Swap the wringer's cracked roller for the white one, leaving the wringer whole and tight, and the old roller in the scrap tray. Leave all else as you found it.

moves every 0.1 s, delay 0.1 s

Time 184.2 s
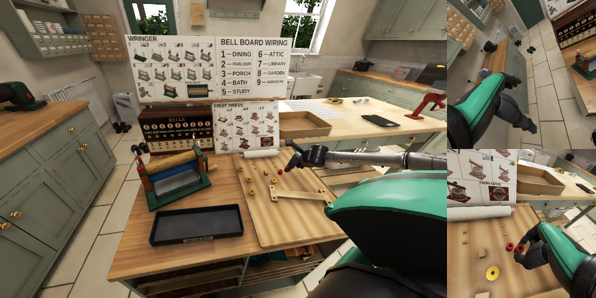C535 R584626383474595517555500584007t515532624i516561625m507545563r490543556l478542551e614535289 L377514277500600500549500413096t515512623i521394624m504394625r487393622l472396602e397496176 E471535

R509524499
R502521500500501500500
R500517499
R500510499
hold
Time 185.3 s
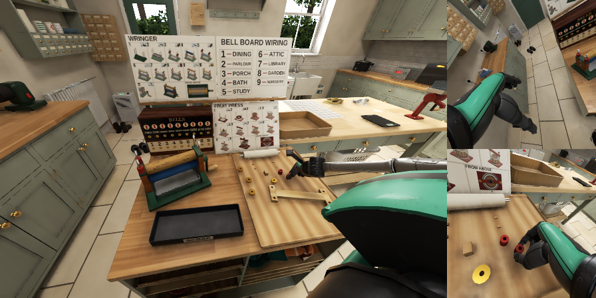C535 R586635383474595518557500582007t516532624i516561625m507545563r490543556l478542551e612537293 L377514277500600500549500413096t515512623i521394624m504394625r487393622l472396602e397496176 E471535

hold
R500500500
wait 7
Rt501511497i501489497
R500501500t500504499i500496499
R500502500t500499500i500501500
R500503500t500499500
Rt500498500i500502500
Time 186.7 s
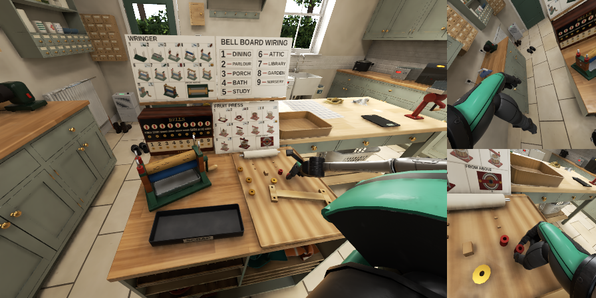C535 R586635383474595518557500582008t516531624i515562625m507545563r490543556l478542551e612537293 L377514277500600500549500413096t515512623i521394624m504394625r487393622l472396602e397496176 E471535

R500501500t500498500i500502500
Rt500495500i500506500m500500501r500499501l500500501
Rt500489500i500511500m500499505r500498504l500499504
Rm500499506r500499503l500499503
Rm500500506r500498506l501498505
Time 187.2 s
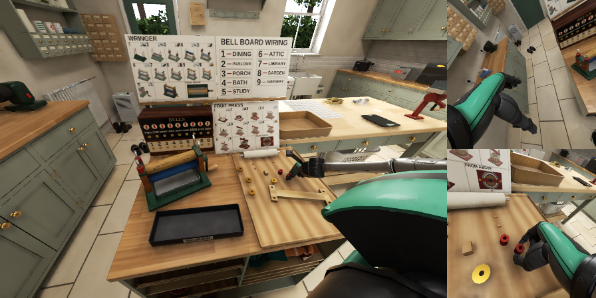C535 R586636383474595518557500582020t516523624i515571625m507544565r490542558l478541553e612538293 L377514277500600500549500413096t515512623i521394624m504394625r487393622l472396602e397496176 E471535

Rm499500506r500499504l500500503
Rm499499505r500500504l500500503
Rm500499504r500500503l500500502
Rm500500502
R500498500m500500501r500500502
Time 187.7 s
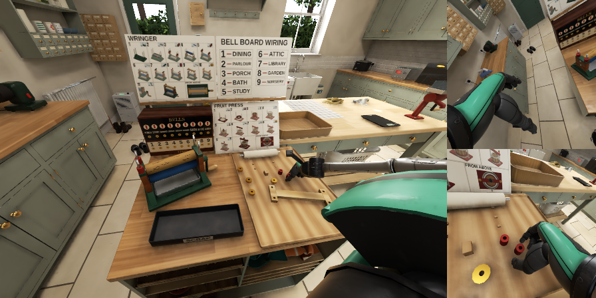C535 R586636383474595518557500582026t515518624i515575625m506543573r490541564l478540557e612538293 L377514277500600500549500413096t515512623i521394624m504394625r487393622l472396602e397496176 E471535

R499486500r500500502l501500501
R498473500
R490468500500499500500r500499501
R480470500500497500500l500499501
R468474501500496500500
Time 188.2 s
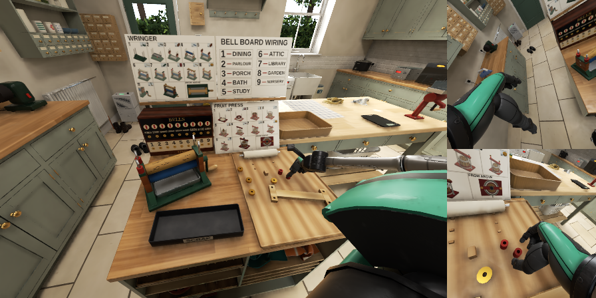C535 R583626383474595518556500583026t515518624i516575625m506543574r490540566l479540559e614535289 L377514277500600500549500413096t515512623i521394624m504394625r487393622l472396602e397496176 E471535

R460476502500495500500
R453476503500494500500
R451475502500494500500
R450475502500494500500
R450475502500494500500
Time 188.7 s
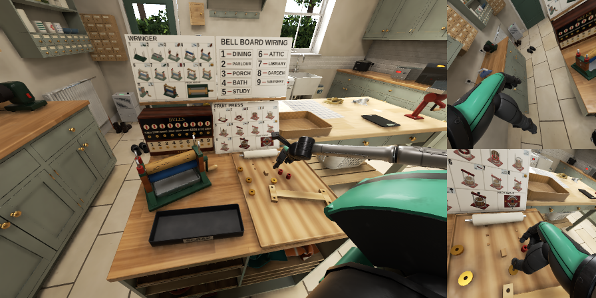C535 R563614384473595516549500587026t516518624i516575625m506543574r490540566l478539560e613535292 L377514277500600500549500413096t515512623i521394624m504394625r487393622l472396602e397496176 E471535

R450474502500494501500
R450474502500494501500
R451475502500494500500
R451475502500494500500
R451474503500494500500
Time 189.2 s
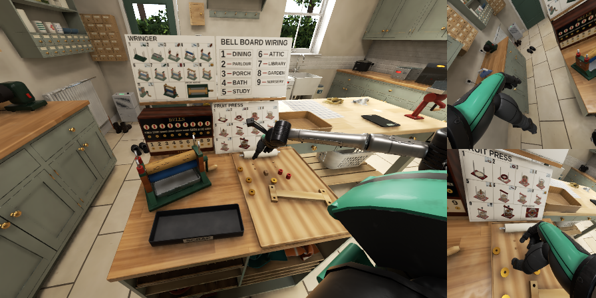C535 R534599385471595512539500592026t516518624i516575625m506543574r490540566l479539560e604539305 L377514277500600500549500413096t515512623i521394624m504394625r487393622l472396602e397496176 E471535

R450475502500494500500e476500526
R450475502500494500500
R451474502500495500500
R450476501500494500500
R449476499500494500500
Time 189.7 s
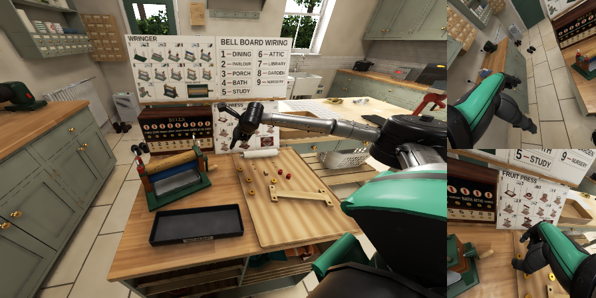C535 R508586386470595509529500596026t516518624i516575625m506543574r490540566l479539560e589539318 L377514277500600500549500413096t515512623i521394624m504394625r487393622l472396602e397496176 E471535

R449480494500494500500
R449484489500494500500
R449489483501494500500
R450493479501494501500e467496513
R451496475500494501500
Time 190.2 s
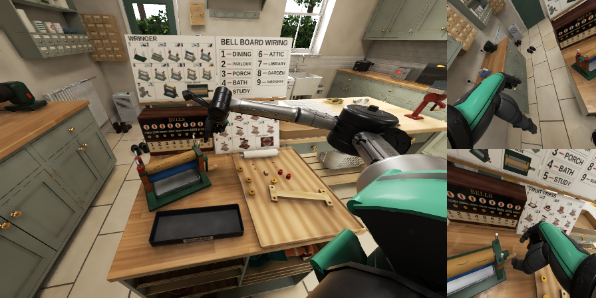C535 R481578380470595506518500598026t516518624i516575625m506543574r490540566l479539560e571537328 L377514277500600500549500413096t515512623i521394624m504394625r487393622l472396602e397496176 E471535

R452498473500494500500
R452499472500494500500
R452500471500494500500
R452500471500494500500
R453500472500494500500
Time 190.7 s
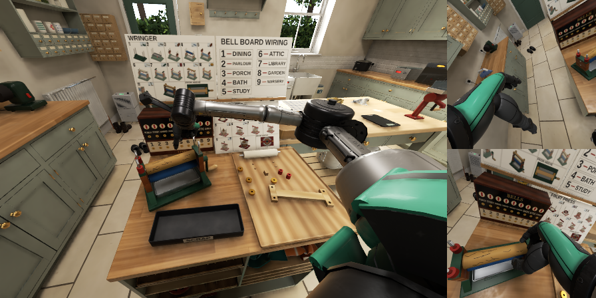C535 R455577366469595502507500600026t516518624i516575625m506543574r490540566l479539560e551537331 L378514277500600500549500413096t515512623i521394624m504394625r487393622l472396602e397495176 E471535

R453500473500494501500
R455500473500495501500
R463499477500496500500
R471499482500496500500
R480503489
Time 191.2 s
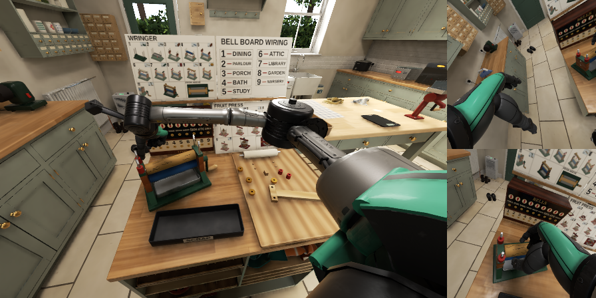C535 R433577353469595499498500600026t516518624i516575625m506543574r490540566l479539560e533537330 L378514277500600500549500413096t515512623i521394624m504394625r487393622l472396602e397495176 E471535

R488506493500498501500
R495505497
hold
R500500499
hold
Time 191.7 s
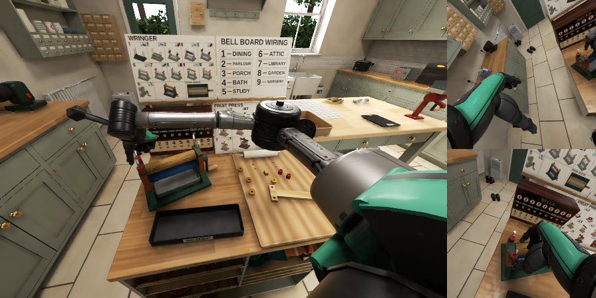C535 R428579350469595499496500600026t516518624i516575625m506543574r490540566l479539560e530537329 L377514277500600500549500413096t515512623i521394624m504394625r487393622l472396602e397495176 E471535

hold
hold
R499510501500500499500
R498521501500501499500
R499528501
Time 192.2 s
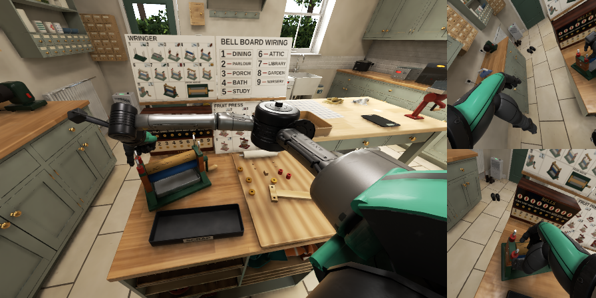C535 R427583350469595499496500600026t516518624i516575625m506543574r490540566l479539560e529539329 L377514277500600500549500413096t515512623i521394624m504394625r487393622l472396602e397495176 E471535

R500527501
R500522500
R500516500
R500508499
hold
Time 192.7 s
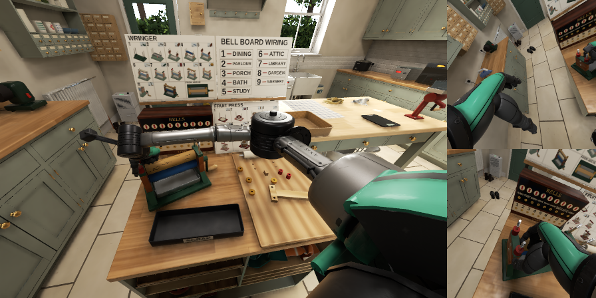C535 R427593350469595499496500600026t516518624i516575625m506543574r490540566l479539560e529543328 L377514277500600500549500413096t515512623i521394624m504394625r487393622l472396602e397495176 E471535

hold
hold
Rt499505500i499495500
hold
Ri500495500
Rt500504500i500494500
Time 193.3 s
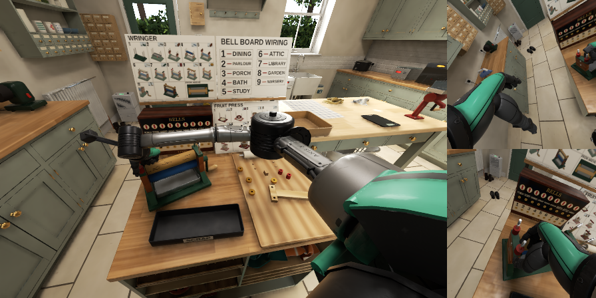C535 R427593350469595499496500600020t515523624i515571626m506543574r490540566l479539560e529543328 L377514277500600500549500413096t515512623i521394624m504394625r487393622l472396602e397495176 E471535

Ri500494500
Rt500503500i500494500
Rt500503500i500494500
Rt500504500i500494500
Rt500504500i500494500
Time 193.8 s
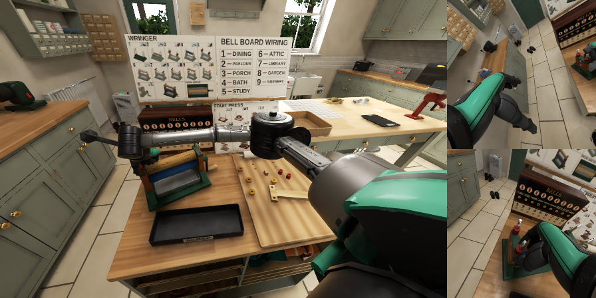C535 R427593350469595499496500600011t515527624i515563626m506543574r490540566l479539560e529543328 L377514277500600500549500413096t515512623i521394624m504394625r487393622l472396602e397495176 E471535

R500500500t500504500i500499499
Rt500504500i500499499
Rt500499500i500497499
Rt500504499i501491498r500500499l500500499
Rt501509497i502485496m500500497r500500497l501500497
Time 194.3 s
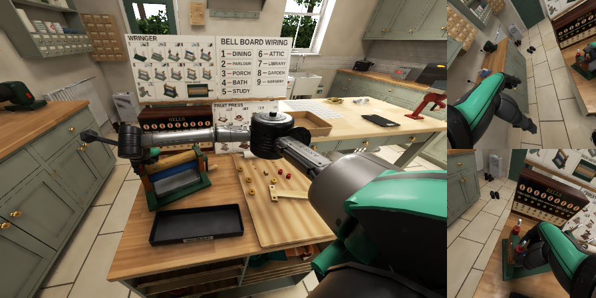C535 R427593350469595499496500600008t515529624i515561626m506544574r490540566l478539560e529543328 L377514277500600500549500413096t515512623i521394624m504394625r487393622l472396602e397495176 E471535

Rt501514496i503483494
Ri503484495m500500497r500500497l501501497
Rm500500497r500500497l501501497
Rm500500497r500500497
Rm500500497r500500497l500500498
